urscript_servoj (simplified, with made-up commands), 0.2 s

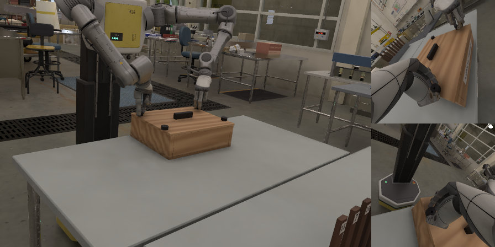R joints 86 49 -123 81 -24 56 55, 543 -164 128, -1 1 -100, -68 74 1, 20, tips 15 32 135, 26 67 135, 7 68 135, -11 46 60. L joints 84 62 -126 114 -3 -18 96, 561 161 128, 2 -2 -100, -68 74 -3, 20, tips 15 -31 134, 25 -67 135, 6 -66 135, -11 -46 60. Torso joints 794. Base. Camera 1680 -980 529, -69 66 -30, 67 74 10
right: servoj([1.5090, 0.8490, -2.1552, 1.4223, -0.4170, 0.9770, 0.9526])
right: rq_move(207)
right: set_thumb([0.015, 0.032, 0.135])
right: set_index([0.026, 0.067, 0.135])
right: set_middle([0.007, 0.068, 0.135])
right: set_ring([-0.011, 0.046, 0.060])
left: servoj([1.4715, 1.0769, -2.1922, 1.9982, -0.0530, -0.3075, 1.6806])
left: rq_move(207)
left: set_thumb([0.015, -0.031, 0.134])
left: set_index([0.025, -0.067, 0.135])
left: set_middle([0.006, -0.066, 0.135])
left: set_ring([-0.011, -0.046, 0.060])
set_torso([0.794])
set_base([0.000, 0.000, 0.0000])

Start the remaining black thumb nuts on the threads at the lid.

right: servoj([1.4740, 0.9790, -2.1386, 1.6003, -0.3370, 0.6456, 1.2125])
right: rq_move(243)
right: set_thumb([0.012, 0.055, 0.127])
right: set_index([0.024, 0.058, 0.132])
right: set_middle([0.006, 0.058, 0.131])
left: servoj([1.4699, 1.0556, -2.1710, 1.8036, -0.1527, 0.1629, 1.4386])
left: rq_move(243)
left: set_thumb([0.017, -0.053, 0.127])
left: set_index([0.023, -0.056, 0.131])
left: set_middle([0.006, -0.059, 0.132])
set_base([0.000, 0.000, 0.0001])
